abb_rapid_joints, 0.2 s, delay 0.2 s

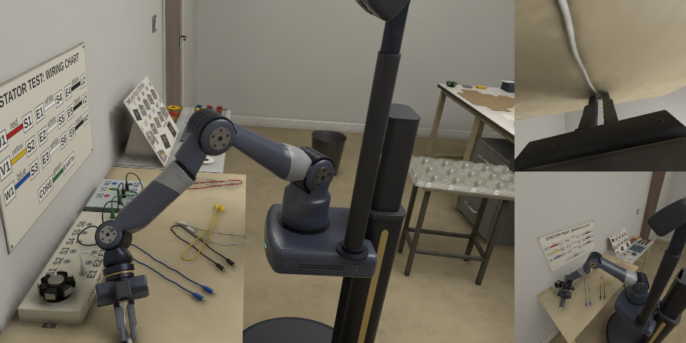R joints -31 69 59 55 59 65, 492 443 16, -27 65 -71, -92 -38 0, 12. Torso joints 508. Base. Camera 274 1225 794, -4 -91 -42, -100 1 7
MoveAbsJ [-31.0,68.6,59.4,55.0,58.9,65.4], vmax, fine, tool0;
g_MoveTo 12.0;
Set_torso [508.5];
Set_base [0.0,0.0,0.0];

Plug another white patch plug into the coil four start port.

MoveAbsJ [-30.8,67.9,59.8,54.6,59.2,65.7], vmax, fine, tool0;
g_MoveTo 0.2;
Set_base [0.1,0.1,0.0];
